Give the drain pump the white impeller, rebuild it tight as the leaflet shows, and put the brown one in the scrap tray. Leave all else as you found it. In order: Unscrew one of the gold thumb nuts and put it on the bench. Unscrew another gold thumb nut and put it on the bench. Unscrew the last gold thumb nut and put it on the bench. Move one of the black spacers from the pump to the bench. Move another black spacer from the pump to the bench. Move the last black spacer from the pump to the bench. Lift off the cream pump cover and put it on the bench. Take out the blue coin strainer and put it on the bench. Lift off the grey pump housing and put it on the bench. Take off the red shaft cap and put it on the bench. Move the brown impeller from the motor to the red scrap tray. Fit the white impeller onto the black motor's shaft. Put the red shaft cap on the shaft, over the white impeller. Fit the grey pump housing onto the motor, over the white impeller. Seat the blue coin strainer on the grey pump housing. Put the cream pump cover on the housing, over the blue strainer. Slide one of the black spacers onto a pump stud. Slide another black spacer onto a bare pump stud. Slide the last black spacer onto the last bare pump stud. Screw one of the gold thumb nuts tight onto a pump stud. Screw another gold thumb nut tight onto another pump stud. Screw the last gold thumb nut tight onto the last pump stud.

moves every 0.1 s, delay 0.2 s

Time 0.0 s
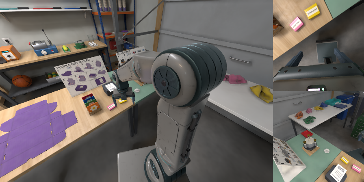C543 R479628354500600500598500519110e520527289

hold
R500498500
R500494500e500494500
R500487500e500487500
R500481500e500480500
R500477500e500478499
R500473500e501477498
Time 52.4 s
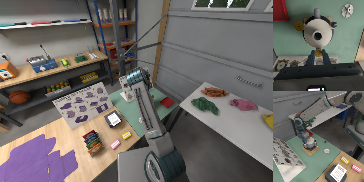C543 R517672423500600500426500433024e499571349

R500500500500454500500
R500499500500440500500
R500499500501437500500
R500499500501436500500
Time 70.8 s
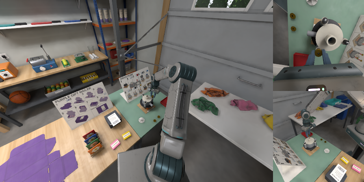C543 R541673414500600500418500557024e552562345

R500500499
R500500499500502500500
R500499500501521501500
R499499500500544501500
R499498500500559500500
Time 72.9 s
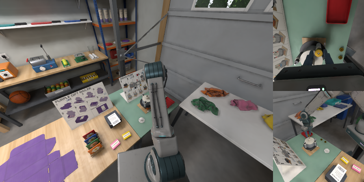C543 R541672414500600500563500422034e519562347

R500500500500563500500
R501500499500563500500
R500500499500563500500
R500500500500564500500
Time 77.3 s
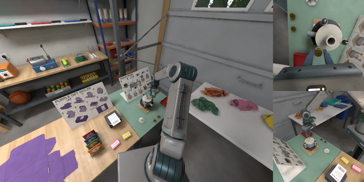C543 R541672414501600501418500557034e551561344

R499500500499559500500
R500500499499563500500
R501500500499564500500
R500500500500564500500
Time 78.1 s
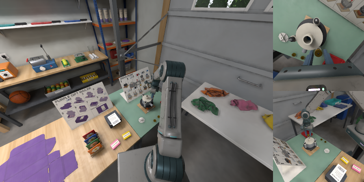C543 R541672414500600501543499590034e538559345

R500501499499563500500
R500500500500563500500
R500500500500564500500e474503502
R501500500500564500500
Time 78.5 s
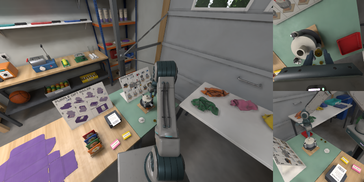C543 R541672414500600500597500523034e530559346

R500500500499564500500
R500500499499563500500
R500500500500563500500
R500500500500564500500
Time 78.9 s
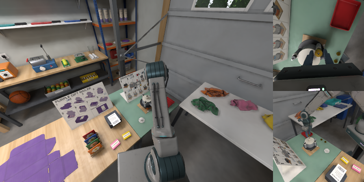C543 R541672414500600500578500438034e520561347

R500501500500564500500
R500501500500564500500
R500500500500563500500
R500500500500563500500
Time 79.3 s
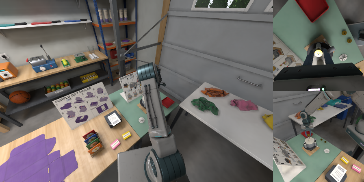C543 R541672414500600500501500400034e511564348

R500500500500564500500
R500500500500562500500
R500500500500544500500
R500500500500520500466
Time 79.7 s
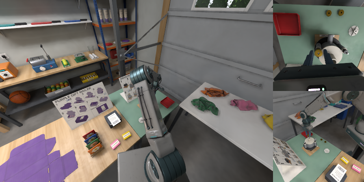C543 R541672414500600500422500437034e503569348

hold
hold
hold
R501500499500498500500
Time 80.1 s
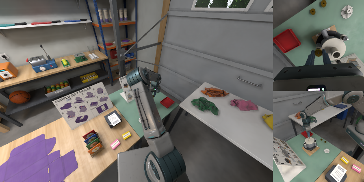C543 R541672414500600500404500472025e500571349

R501500499500479500500e503497499
R501500499500456500500
R500500499500441500500
R500500499500436500500
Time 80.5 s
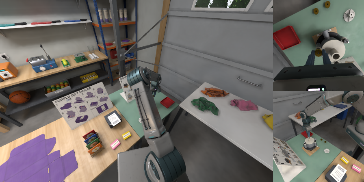C543 R541672414500600500411500454024e501571349

R500500500501435500500
R500500500501436500500
R500500500500436500500
R500500500500436500500
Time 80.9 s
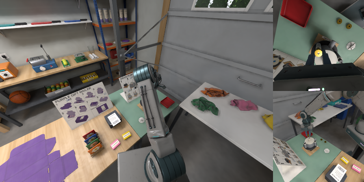C543 R541672414500600500479500402024e508566348

R500500500500436500500
R500500500501437500500
R500499500501437500500
R500499500500436500500
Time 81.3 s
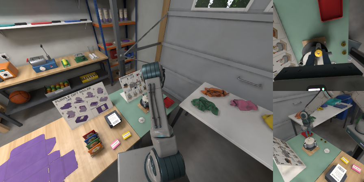C543 R541672414500600500563500423024e517562347

R500499500500436500500
R500499501500436500500
R500499501501436500500e519497498
R500499501501436500500
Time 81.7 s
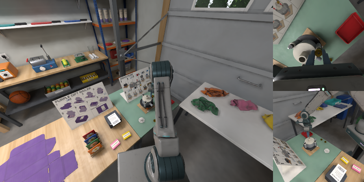C543 R541672414500600500600500501024e526560346

R500499501501437500500
R500499501501437500500
R499499500501436500500
R499499500501436500500
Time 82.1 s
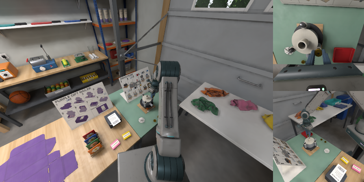C543 R541672414500600500562500578024e534559346

R499499500501436500500
R499499500501436500500
R499498500501436500500
R499498500501438500500
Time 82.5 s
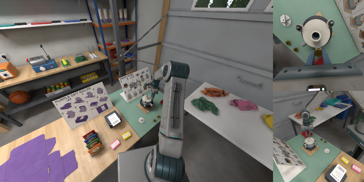C543 R541672414500600500477500597024e543560345

R499498500501457501500
R499498500501480501500
hold
hold
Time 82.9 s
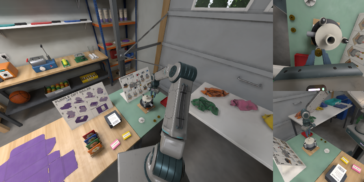C543 R541672414500600500419500559024e551562344

R500500500500500500500
hold
hold
hold
R500500500500500500510
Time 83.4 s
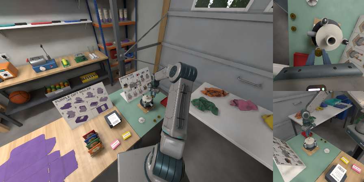C543 R541672414500600500418500557024e552562344

hold
hold
R500500499500516501500
R500499499500540501500
R499499500500556500500
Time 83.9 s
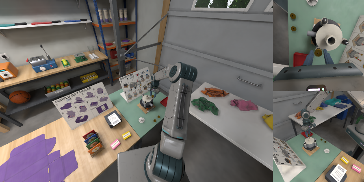C543 R541672414500600500418500557034e552562344

R499499500500561500500
R500500500500562500500
R501500500499562500500
R500500500499562500500
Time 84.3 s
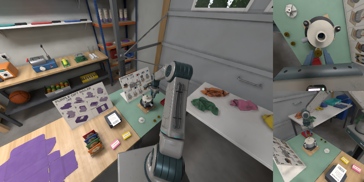C543 R541672414500600501471499596034e546560344

R500500500499562500500
R500500500500562500500
R500500500500562500500
R500500500500562500500
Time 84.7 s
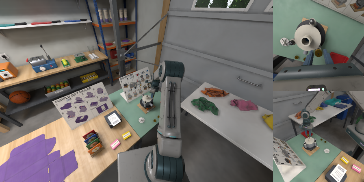C543 R541672414500600500555500584034e537559345

R500500500499562500500
R500500499499562501500
R501500500500562501500
R501500500500562500500
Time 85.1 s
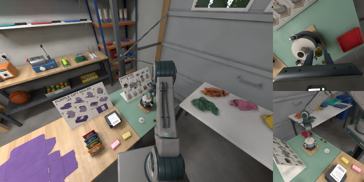C543 R541672414500600501599500512034e529559346

R500500500500562500500
R499501500500562500500
R500501499500562500500
R500500500500547500500
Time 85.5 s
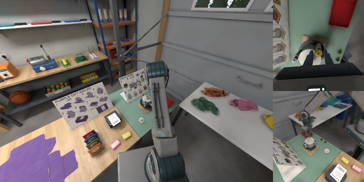C543 R541672414500600501573501431034e520561347

R500499500500523500466
hold
hold
hold
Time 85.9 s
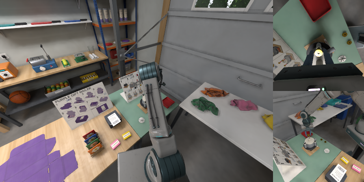C543 R541672414500600501517501401032e514563347

R501500500
R501500500500485500500
R501500500500462500500e510497499
R501500500500444500500
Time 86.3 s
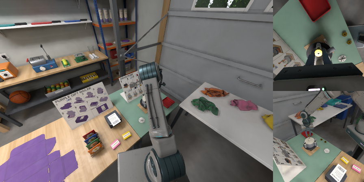C543 R541672414500600501518501402024e514563347

R501500500500438500500
R500499500500438500500
R500499501500438500500
R500499501500438500500
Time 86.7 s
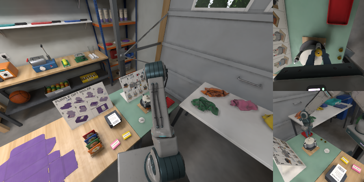C543 R541671414500600500581500441024e520561347

R500499501501438500500
R500498501501438500500
R500498501501438500500
R500498501501438500500
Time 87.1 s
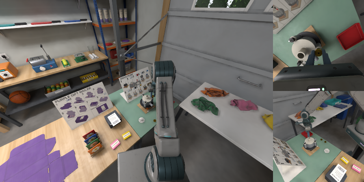C543 R541671414500600500597500524024e529559346

R500498501501438500500
R499497501501438500500
R499497501501438500500
R499497500501438500500
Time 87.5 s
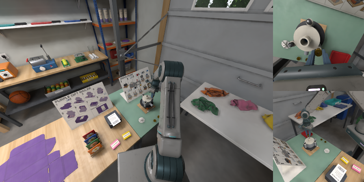C543 R541671414500600500544500590024e538559345

R499499500501438500500
R500500500501438500500
R500500500501438500500
R500500500500453500500
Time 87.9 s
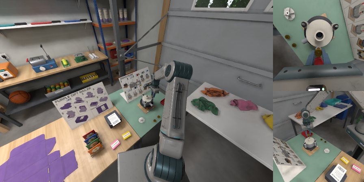C543 R541671414501600500459500591024e546560344

R500500500500476500500
hold
hold
R500498499
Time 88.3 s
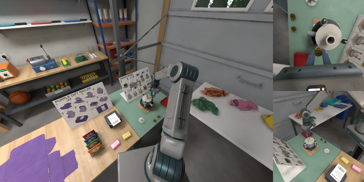C543 R541671414500600501418500557024e553561344

R500492499
R501485498500502500500
R506483493500511500500e495487490
R513487486499523500500e495484487
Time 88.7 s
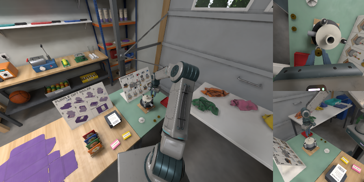C543 R541669414500600501418500558024e553561343

R523502476499536500500e498485487
R531518469500544501500e501489490
R533532466500548501500e502496495
R531538467499550500500
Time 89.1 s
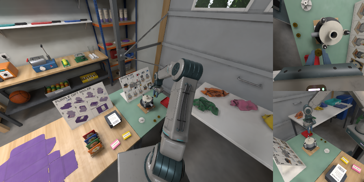C543 R547667407500600500445500583024e552555338

R529543469499550500500
R527545471499550500500
R525548474500551500500
R520550478500550500500
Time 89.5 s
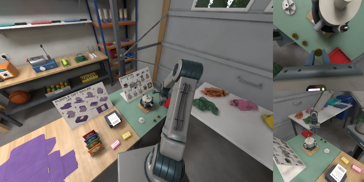C543 R560682394500600501511499599024e552555338

R514546485500543500500
R508539491499534500500
R504527496500520500500
R501517498
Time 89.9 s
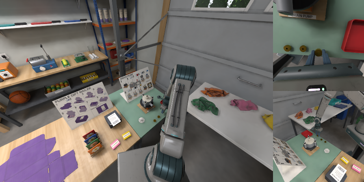C543 R567702386500600501569500572024e554565346

R500507499500501500500
hold
hold
R500500500500500500500
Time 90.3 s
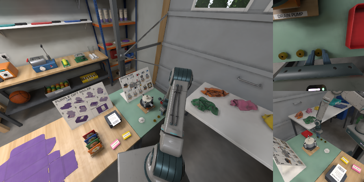C543 R568707386500600501578500563024e554570350

hold
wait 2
R500500500500500500518
hold
hold
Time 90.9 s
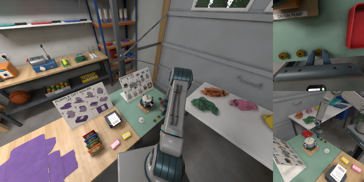C543 R568707386500600501578500563024e554570350

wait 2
R500495500500499500500
R499488500
R494477505
R488468512500500500490
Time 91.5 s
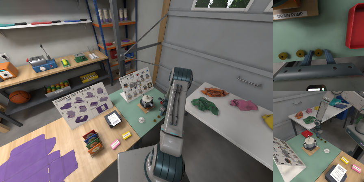C543 R568707386500600501578500563042e554570349

R482462519
R478459523
R476458526
R475459527
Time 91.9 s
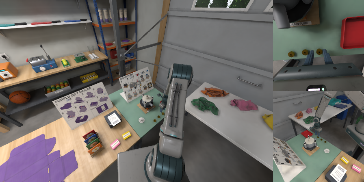C543 R564695390500600501578500563032e549562346

R474460528
R474461529
R473463529
R473466528
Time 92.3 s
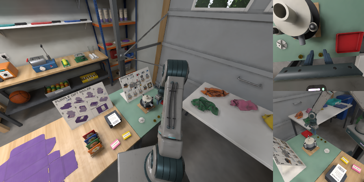C543 R554678401500600501578500563032e540556342

R477479524
R483496517
R491514509
R497523504
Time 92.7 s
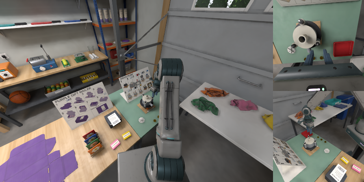C543 R543665412500600501578499563032e534555342

R500525500
R500521500
R500513500
hold
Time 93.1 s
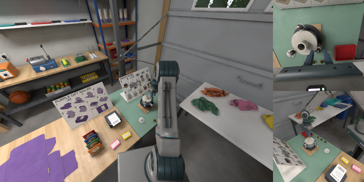C543 R541672414500600501578500563032e533559346

hold
R500500499500500500468
hold
hold
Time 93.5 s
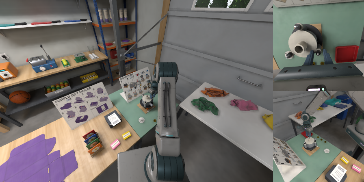C543 R541676414500600501578500563032e533561347

hold
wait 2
R500494500
R500487500
R500479500
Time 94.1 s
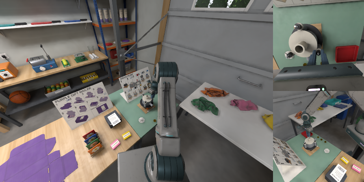C543 R541676414500600501578500563015e533561347

R501476499
R505481494
R512493486
R519510477
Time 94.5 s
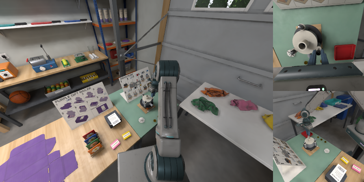C543 R541669414500600501578500563015e533558344

R524524472
R524535471
R523540472
R521543474
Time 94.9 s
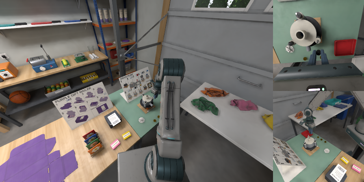C543 R548671406500600501578500563015e536554341

R520544476
R517547480
R513547484
R508541490
